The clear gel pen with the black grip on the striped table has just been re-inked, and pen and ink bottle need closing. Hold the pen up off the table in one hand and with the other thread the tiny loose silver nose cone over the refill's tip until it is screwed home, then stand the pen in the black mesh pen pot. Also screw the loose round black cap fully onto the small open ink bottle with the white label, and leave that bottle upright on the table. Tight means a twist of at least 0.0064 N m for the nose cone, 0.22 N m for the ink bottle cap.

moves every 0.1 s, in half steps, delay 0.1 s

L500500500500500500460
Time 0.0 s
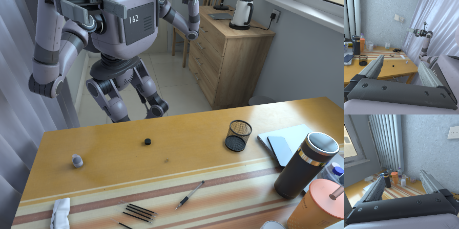C542 R463535367579508439440489421094e393597392 L508553501474507404404489525094e530615581

R505508497502502501500 L502504494501500502460
R511518493504504501500 L504508487505498506460
R521536486510510503500 L507518471509496511460
R532558478515516505500 L510528455514494517474
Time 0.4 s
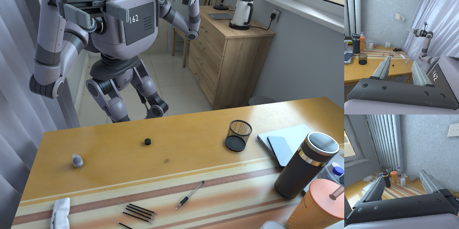C542 R465539366576511436437492423094e393598392 L508555498475510404404483523054e531615580

R544576472519520508500 L514536441516492524500
R550588467520524508500 L516540434519492527500
R552592468520526508500 L517544430523492528500
R552592468522524509500e545520503 L515546429522490530500
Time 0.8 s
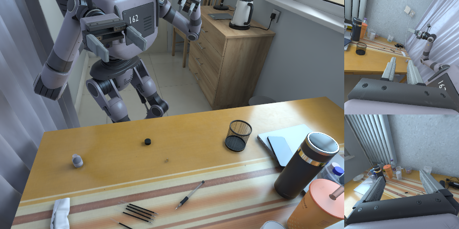C542 R476558359563526427425498434094e397601392 L511564483478520404408463513032e533614574

R552594468523524507500e551520505 L515546429520490529500
R554594468522526509500e539502497 L515546429520490529500
R553594470522526509500e532482491 L515544429522490530500
R551594470522524509500e534478492 L515544429523490528500
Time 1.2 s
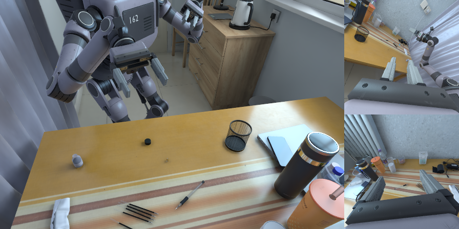C542 R487579352546542422413503451094e406601392 L515574468479530407419442499032e533614563

R551594470523524507500e542482494 L515544429523490528500
R550592471523524507500e552480495 L515544431522490530500
R552594472522524509500e559476497 L515544431520490529500
R552592472523524507500e562476502 L515544431520490529500
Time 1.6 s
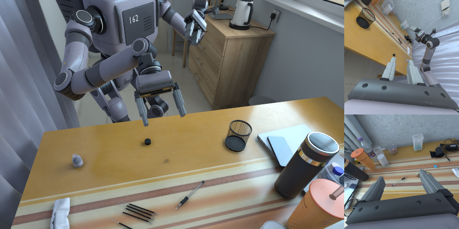C542 R499600345527558423405504469094e418597391 L518584452478541412434427482032e532613550

R550592473523522507500e567474506 L515544431520490529500
R547590477521520506500e568474510 L515544431521490527500
R544586478515516505500e565476513 L515542431521492527500
R541582481513512504500e564476517 L513542431520492529500
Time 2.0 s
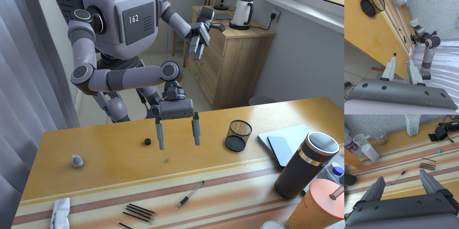C542 R509620339511569429401502486094e433591393 L521594436474550418453419465032e529611538

R536578484512510502500e563480521 L512540435520490529500
R534572485510510501500e565488532 L513538437519490527500
R529558488508508500500e562490536 L510532447516492522500
R521544492506504500500e551490530 L508524461512494516500
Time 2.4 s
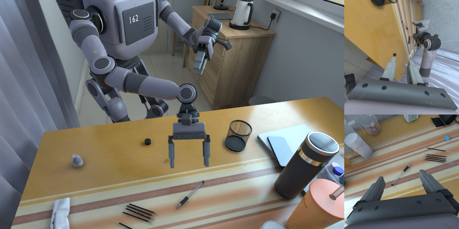C542 R516635336504574433400500494094e447588400 L523602422468557424472418450032e525605526

R512524495e532492520 L505512476507496511500
R506510500502500501500e513498512
hold
hold
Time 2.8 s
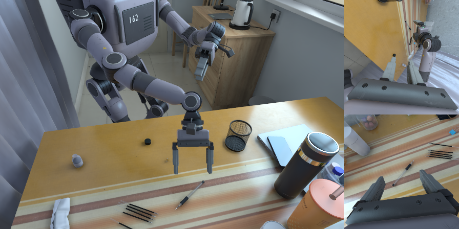C542 R518638335503575434400500495094e452587403 L524604419466558425477418447032e524603523

hold
L500500500
R500502500 L500504500
R500512500e498510499 L500512500e498514499
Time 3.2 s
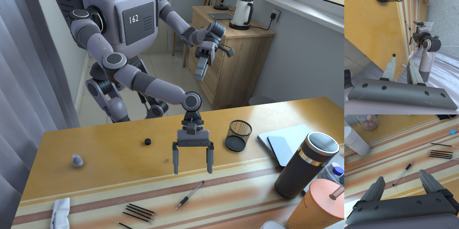C542 R518638335503575434400500495094e452587403 L524604419467557425477418447032e524603523

R500528500e499528498 L500528500e498530499
R500542500e498542499 L500542500e500542500
R500546500e500546500 L500546500e499544502
R500544500e500544500 L500544500e499544502
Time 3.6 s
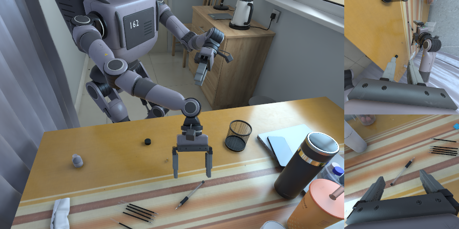C542 R517647335503575434400500495094e452595403 L524612419467557425477418447032e524611523

R502536501e499540498 L500536500e501540498
R502522501e499524498 L500522500e500524500
hold
R498498499
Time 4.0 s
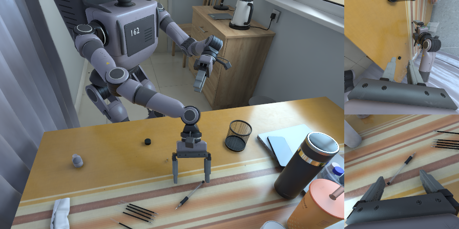C542 R518652335504575434400500495094e451601403 L524617419467557425477418447032e524617523

hold
hold
hold
R501502498
